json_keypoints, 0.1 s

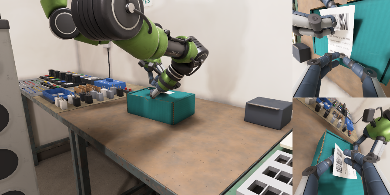R 421 20 119, 27 87 -42, 72 11 68, 14, tips 0 -18 145, 12 14 147, -12 14 147. L 503 57 108, 7 -49 -87, -12 86 -50, 7, tips 0 12 145, 12 -12 146, -12 -12 147. Base. Camera -136 -575 299, 63 73 -26, 75 -66 -3
{"right": {"points": [389.0, -84.4, 169.5, 409.0, 17.8, 107.4, 433.9, 21.4, 131.0], "thumb": [0.0, -17.7, 144.9], "index": [11.5, 13.7, 146.7], "middle": [-11.5, 13.9, 146.7]}, "left": {"points": [493.6, 116.4, 212.3, 501.0, 68.6, 101.6, 504.2, 45.4, 115.2], "thumb": [0.0, 12.2, 145.0], "index": [11.5, -11.9, 146.5], "middle": [-11.5, -12.1, 146.7]}, "base": [0.0, 0.0, 0.000]}

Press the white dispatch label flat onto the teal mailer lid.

{"right": {"points": [386.8, -84.4, 170.0, 406.9, 17.7, 107.9, 431.4, 21.4, 131.1], "thumb": [0.0, -15.7, 144.9], "index": [11.5, 13.3, 146.5], "middle": [-11.5, 14.5, 146.7]}, "left": {"points": [493.5, 116.6, 209.0, 499.9, 73.1, 95.8, 504.3, 41.4, 114.2], "thumb": [0.0, 21.4, 147.8], "index": [11.5, -11.7, 147.1], "middle": [-11.5, -12.4, 146.8]}, "base": [0.0, -0.1, 0.000]}
